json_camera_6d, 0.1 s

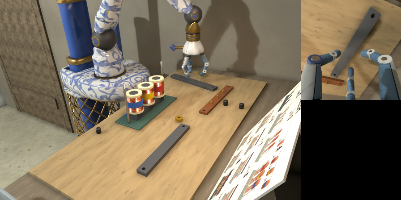R 194 -124 1154, 8 88 46, 74 -36 56, 57, tips 0 -37 147, 31 18 147, -31 18 147. Base. Camera 498, -9 -88 -46
{"arm": {"position": [0.194, -0.124, 1.154], "rotation": [-0.666, -0.296, 0.684, 0.741, -0.364, 0.564], "gripper": 0.057, "thumb": [0.000, -0.037, 0.147], "index": [0.031, 0.018, 0.147], "middle": [-0.031, 0.018, 0.147]}, "base": [0.000, 0.000, 0.000]}

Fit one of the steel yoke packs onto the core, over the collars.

{"arm": {"position": [0.195, -0.110, 1.162], "rotation": [-0.666, -0.296, 0.685, 0.742, -0.364, 0.564], "gripper": 0.058, "thumb": [0.000, -0.037, 0.147], "index": [0.032, 0.019, 0.147], "middle": [-0.032, 0.018, 0.147]}, "base": [0.000, 0.000, 0.000]}
